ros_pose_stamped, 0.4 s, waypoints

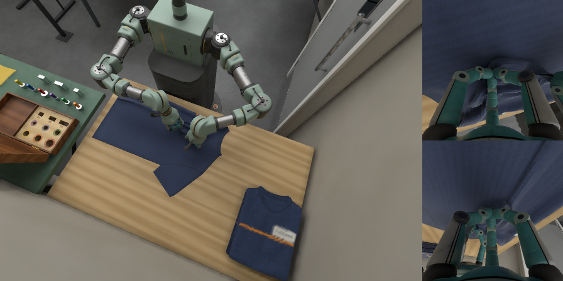R 437 131 851, 0 26 -97, -97 25 6, 0, tips 0 -8 144, 5 3 143, -5 0 142. L 473 244 824, 0 -18 -98, 29 -94 17, 0, tips 0 10 143, 6 -4 141, -5 -4 141. Base. Camera 774 414 1822, -32 -8 -94, -36 93 4
right_pose: {position: {x: 0.4373, y: 0.1309, z: 0.8510}, orientation: {x: -0.603, y: 0.787, z: 0.102, w: 0.080}}
right_gripper: {position: 0.0000}
right_thumb: {thumb_x: 0.0000, thumb_y: -0.0081, thumb_z: 0.1439}
right_index: {index_x: 0.0049, index_y: 0.0028, index_z: 0.1426}
right_middle: {middle_x: -0.0049, middle_y: -0.0003, middle_z: 0.1416}
left_pose: {position: {x: 0.4729, y: 0.2442, z: 0.8241}, orientation: {x: 0.985, y: 0.147, z: -0.012, w: 0.088}}
left_gripper: {position: 0.0000}
left_thumb: {thumb_x: 0.0000, thumb_y: 0.0096, thumb_z: 0.1428}
left_index: {index_x: 0.0061, index_y: -0.0040, index_z: 0.1411}
left_middle: {middle_x: -0.0046, middle_y: -0.0037, middle_z: 0.1409}
base: {forward: 0.0000, left: 0.0000, turn_left: 0.000}

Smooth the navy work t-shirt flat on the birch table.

right_pose: {position: {x: 0.4369, y: 0.1306, z: 0.8516}, orientation: {x: -0.603, y: 0.787, z: 0.102, w: 0.080}}
right_gripper: {position: 0.0211}
right_thumb: {thumb_x: 0.0000, thumb_y: 0.0129, thumb_z: 0.1298}
right_index: {index_x: -0.0189, index_y: -0.0108, index_z: 0.1214}
right_middle: {middle_x: 0.0185, middle_y: -0.0107, middle_z: 0.1221}
left_pose: {position: {x: 0.4725, y: 0.2441, z: 0.8229}, orientation: {x: 0.985, y: 0.147, z: -0.012, w: 0.088}}
left_gripper: {position: 0.0174}
left_thumb: {thumb_x: 0.0000, thumb_y: -0.0106, thumb_z: 0.1305}
left_index: {index_x: -0.0169, index_y: 0.0099, index_z: 0.1229}
left_middle: {middle_x: 0.0175, middle_y: 0.0101, middle_z: 0.1225}
base: {forward: -0.0001, left: 0.0000, turn_left: 0.000}
